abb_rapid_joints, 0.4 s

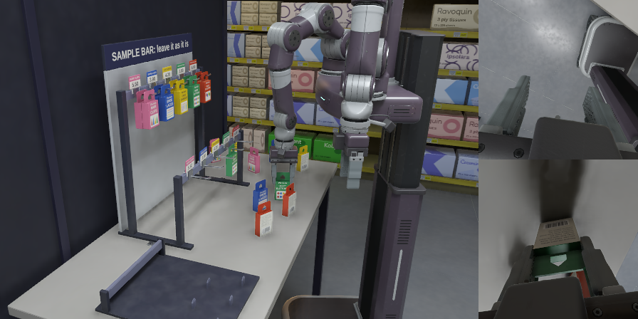R joints -41 55 43 94 -2 -12 133, 257 -15 878, 0 0 -100, -100 0 0, 52. L joints 72 -2 60 109 -1 13 -71, 135 420 1069, 0 0 -100, 0 -100 0, 66. Torso joints 915. Base. Camera 403 1412 1480, 1 -94 -35, -100 -1 1
T_ROB_R: MoveAbsJ [-41.1,54.8,43.2,93.7,-1.9,-11.7,133.1], vmax, fine, tool0;
T_ROB_R: g_MoveTo 51.9;
T_ROB_L: MoveAbsJ [71.9,-1.8,60.4,108.7,-0.6,12.8,-71.3], vmax, fine, tool0;
T_ROB_L: g_MoveTo 65.8;
Set_torso [915.2];
Set_base [0.0,0.0,0.0];

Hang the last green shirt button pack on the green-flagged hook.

T_ROB_R: MoveAbsJ [-40.1,45.3,41.5,100.6,-2.9,-7.4,133.2], vmax, fine, tool0;
T_ROB_R: g_MoveTo 50.7;
